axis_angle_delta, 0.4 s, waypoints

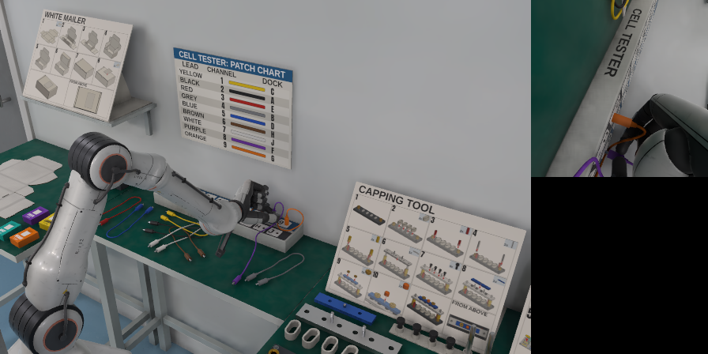R 737 -305 66, 59 -70 -40, 76 65 0, 0, tips 23 53 154, 26 79 157, 9 64 89, -15 61 79, -31 60 72. Base. Camera -620 -691 983, 83 26 -49, 29 -96 -1

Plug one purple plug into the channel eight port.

position: -0.3 0.1 -1.1; rotation: 0.10 1.00 -0.02 0.2; thumb: 0.3 1.7 -0.8; index: 0.3 -1.6 -0.9; ring: 0.0 0.0 0.0; little: 0.1 -0.1 0.1
